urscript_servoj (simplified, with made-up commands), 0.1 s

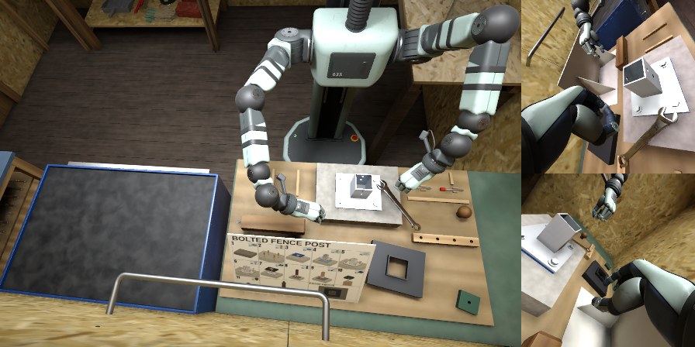R joints 106 24 46 53 -12 -57 -79, 638 -92 191, 6 33 -94, 15 93 34, 15, tips 13 20 105, 13 59 106, 6 37 62, -8 34 56. L joints 150 14 -2 105 -22 -22 -51, 526 173 213, 3 1 -100, -61 79 -1, 0, tips 15 -33 90, 16 -42 92, 6 -37 62, -9 -34 55. Torso joints 707. Base. Camera 889 -161 1136, -38 -12 -92, -10 99 -9
right: servoj([1.8438, 0.4179, 0.7973, 0.9283, -0.2147, -0.9873, -1.3718])
right: rq_move(206)
right: set_thumb([0.013, 0.020, 0.105])
right: set_index([0.013, 0.059, 0.106])
right: set_middle([0.006, 0.037, 0.062])
right: set_ring([-0.008, 0.034, 0.056])
left: servoj([2.6095, 0.2460, -0.0264, 1.8333, -0.3921, -0.3775, -0.8981])
left: rq_move(255)
left: set_thumb([0.015, -0.033, 0.090])
left: set_index([0.016, -0.042, 0.092])
left: set_middle([0.006, -0.037, 0.062])
left: set_ring([-0.009, -0.034, 0.055])
set_torso([0.707])
set_base([0.000, 0.000, 0.0000])

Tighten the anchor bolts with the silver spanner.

right: servoj([1.8446, 0.4186, 0.7970, 0.9291, -0.2149, -0.9870, -1.3718])
right: set_middle([0.005, 0.037, 0.062])
left: servoj([2.6088, 0.2467, -0.0267, 1.8338, -0.3926, -0.3765, -0.8986])
left: set_thumb([0.015, -0.035, 0.089])
left: set_index([0.016, -0.040, 0.091])
left: set_middle([0.006, -0.037, 0.059])
left: set_ring([-0.009, -0.034, 0.053])
set_base([0.000, 0.000, 0.0001])
